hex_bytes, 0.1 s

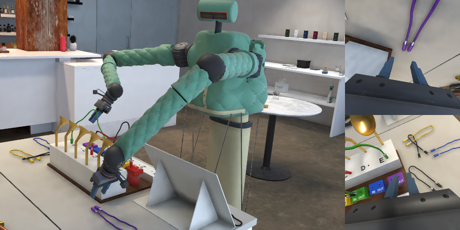R -409 563 1998, -54 76 -35, -53 1 85, 23. L -259 702 1405, -35 88 31, -66 0 -75, 46. Base. Camera 780, 2 25 97, 100 -6 0

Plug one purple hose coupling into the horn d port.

800800800800800800CA37F780282680080080095E800800800
